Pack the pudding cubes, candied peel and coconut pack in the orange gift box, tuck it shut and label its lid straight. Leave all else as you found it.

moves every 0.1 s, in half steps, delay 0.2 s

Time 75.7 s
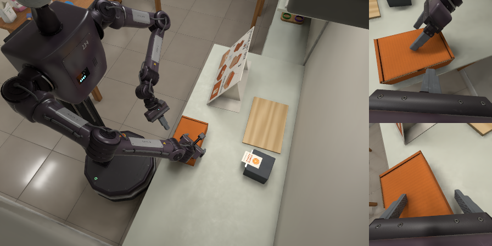C559 R514781393525576560574524438104e434680342 L479768405545577454430499429000e468697515

R497456481 L526460500489486504522
R496436475501508496500 L542440501483480507500
R487432469501516492500 L550428502478476510500
R470444464500522486500 L557422501478474510500
R448464461501528484460 L559420500478474510500
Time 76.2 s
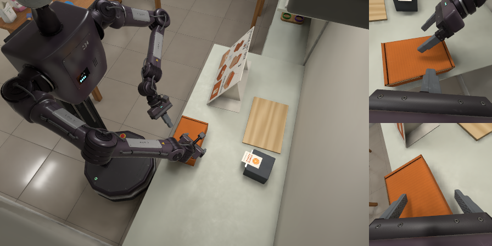C559 R513772389529576558572523434104e429671331 L487758406547574452438489422000e467695519

R431486466501532484460 L559420500476472512500
R419506474501532484460e418522435 L557420500476472512500
R411526487501532484500e419540450 L557420500478474510500
R409538497500532486500e430550468 L555424501478474508500
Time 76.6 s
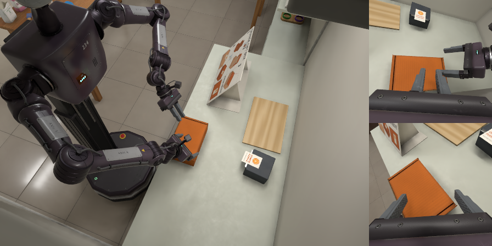C559 R501766381549572549558515420104e413669314 L500740406551569449457469415022e468691521

R410548505498530487460e434564481 L542440501482478509500
R411554509498528489460e442570492 L530458501487486506500
R412554507497526491460e445570501 L514478500493492503500
R410552503495526493460e446568507
